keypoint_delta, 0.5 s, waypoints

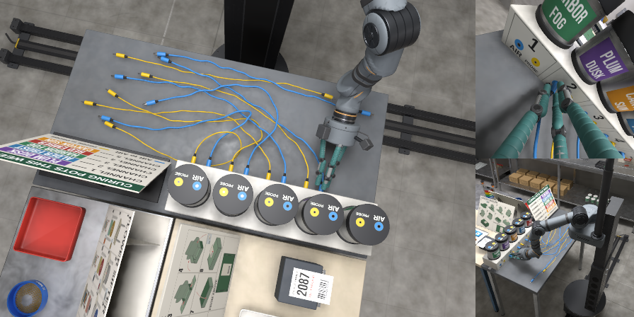R 291 1008 133, -18 52 -83, -9 -85 -52, 17. Base. Camera 1058, 3 98 20, 100 -3 0

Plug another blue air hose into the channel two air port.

R500502499500504502499486493 B500500500
